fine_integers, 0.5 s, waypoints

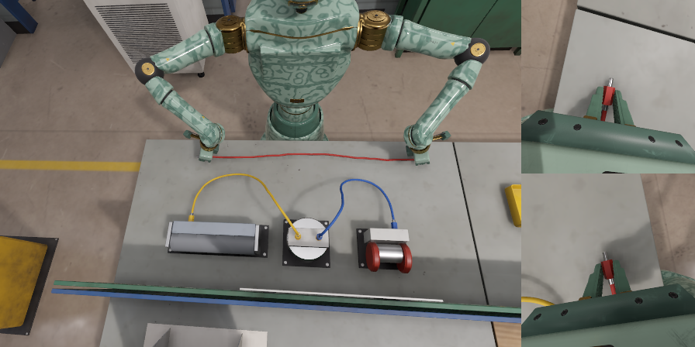R 400 -392 15, 0 -41 -91, -100 0 0, 19. L 399 491 15, 0 42 -91, 100 0 0, 19. Base. Camera 910 -29 1104, -37 -10 -92, -5 100 -8
40027,-39213,1504,19917,-19872,4251,1879,39885,49070,1512,-19776,-19810,-4349,1864,0,0,0

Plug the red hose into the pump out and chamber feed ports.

40178,-38880,4261,20092,-19704,4285,44,40010,48840,4207,-19955,-19645,-4363,31,-2,0,2
